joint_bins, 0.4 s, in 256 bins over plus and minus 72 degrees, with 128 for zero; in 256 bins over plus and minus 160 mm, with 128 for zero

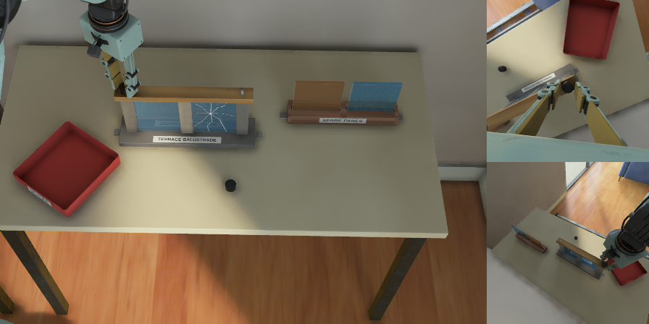R joints 17 36 103 0 41 17, 762 -218 226, 0 0 -100, 56 83 0, 38. Torso joints 161. Camera -313 -532 1614, 52 0 -85, 2 -100 1

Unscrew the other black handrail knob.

128 128 128 128 128 192 55 128
